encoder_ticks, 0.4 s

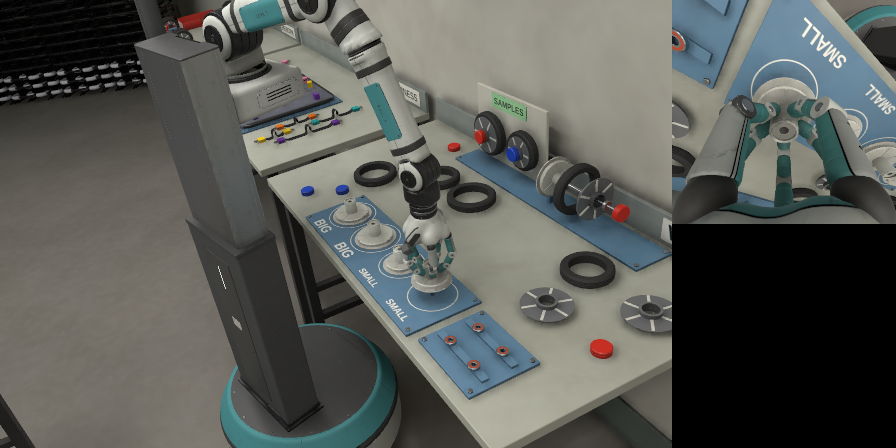R joints 82 67 90 1 23 -140, 136 -529 89, 1 0 -100, 54 84 0, 28, tips 0 -20 146, 19 -6 146, 13 18 146, -14 18 146, -21 -7 146. Torso joints 932. Base. Camera -636 -1384 957, 46 72 -53, 77 -61 -17
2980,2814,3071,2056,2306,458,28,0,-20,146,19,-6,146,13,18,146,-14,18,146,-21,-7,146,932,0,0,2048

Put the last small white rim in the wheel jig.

2981,2821,3068,2047,2299,466,13,0,-3,136,-5,1,130,-3,-1,131,2,-2,131,4,0,130,932,0,0,2048
